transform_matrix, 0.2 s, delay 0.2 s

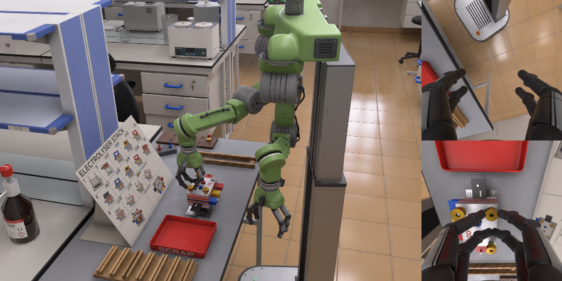R 393 101 122, -1 -7 -100, 99 -17 0, 18, tips 18 -17 147, 18 17 146, -18 6 143, -18 -6 143. L 113 349 130, 0 0 -100, -83 56 0, 93, tips 18 54 147, 18 -54 147, -18 -55 146, -18 55 147. Base. Camera 180 1517 1076, 8 -88 -48, -100 -7 -4
right matrix: 0.170 0.985 -0.011 0.393 0.983 -0.170 -0.066 0.101 -0.067 0.000 -0.998 0.122; gripper: 0.018; thumb: 0.018 -0.017 0.147; index: 0.018 0.017 0.146; middle: -0.018 0.006 0.143; ring: -0.018 -0.006 0.143
left matrix: -0.558 -0.830 -0.001 0.113 -0.830 0.558 -0.002 0.349 0.002 0.000 -1.000 0.130; gripper: 0.093; thumb: 0.018 0.054 0.147; index: 0.018 -0.054 0.147; middle: -0.018 -0.055 0.146; ring: -0.018 0.055 0.147
base: 0.000 0.000 0.000

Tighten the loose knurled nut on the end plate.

right matrix: 0.901 0.430 -0.059 0.381 0.429 -0.903 -0.031 0.109 -0.067 0.003 -0.998 0.123; gripper: 0.004; thumb: 0.018 -0.002 0.141; index: 0.018 -0.002 0.139; middle: -0.018 -0.002 0.139; ring: -0.018 0.002 0.139
left matrix: -0.558 -0.830 -0.001 0.114 -0.830 0.558 0.000 0.348 0.001 0.001 -1.000 0.131; index: 0.018 -0.055 0.147; ring: -0.018 0.055 0.146
